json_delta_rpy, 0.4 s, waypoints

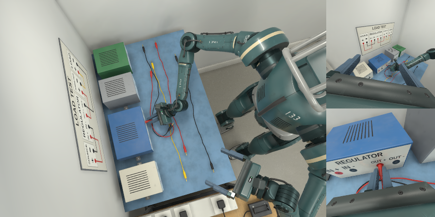R 556 -250 56, 79 -14 -59, -16 -99 2, 11. L 426 100 495, 58 -75 -30, -81 -56 -18, 110. Base. Camera 560 69 1291, -7 -27 -96, -90 43 -5

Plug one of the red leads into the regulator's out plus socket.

{"right": {"position": {"x": -2.0, "y": 1.3, "z": 1.0}, "rotation": {"roll": -0.4, "pitch": -0.2, "yaw": 0.0}, "grip": 0.20}, "left": {"position": {"x": -0.5, "y": 0.2, "z": 0.1}}, "base": {"forward": -0.1, "left": 0.0, "turn_left": 0.0}}
